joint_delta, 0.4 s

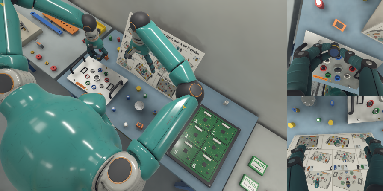R joints 95 27 -57 86 89 -106 -12, 438 20 203, 0 0 -100, 0 100 0, 126, tips 0 -75 146, 12 74 147, -12 74 147. L joints 117 73 -124 115 -78 56 -14, 406 276 83, 1 2 -100, 37 -93 -1, 17, tips 0 17 144, 12 -17 146, -12 -17 146. Torso joints 485. Base. Camera 36 -278 897, 36 24 -90, 59 -81 2

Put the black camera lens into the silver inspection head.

R500499499499499500499500 L502495509678391488709485t500487495i500511496m500510496
